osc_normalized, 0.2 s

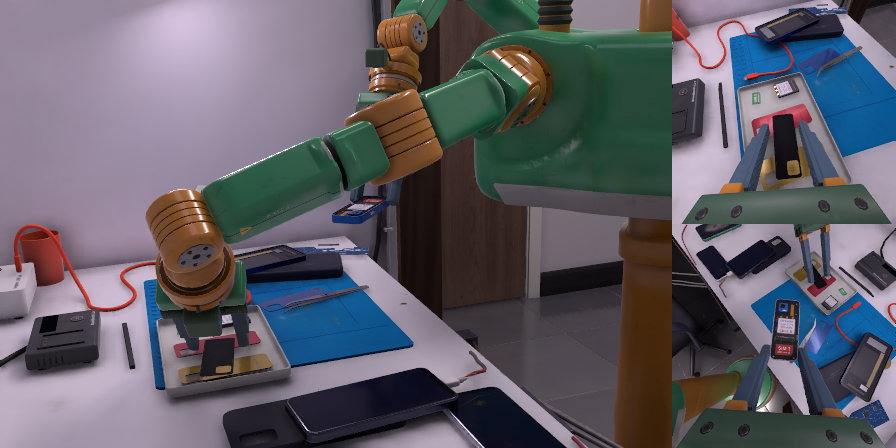R 233 176 894, -4 53 -85, 100 4 -3, 39. L 307 423 784, 38 -58 -72, -84 -55 0, 42. Camera -177 1004 1106, 48 -84 -26, -88 -48 -5

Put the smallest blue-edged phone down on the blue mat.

[0.000, 0.000, 0.000, 0.000, 0.000, 0.000, 0.26, -0.015, -0.042, 0.183, 0.012, 0.004, -0.028, -0.56]
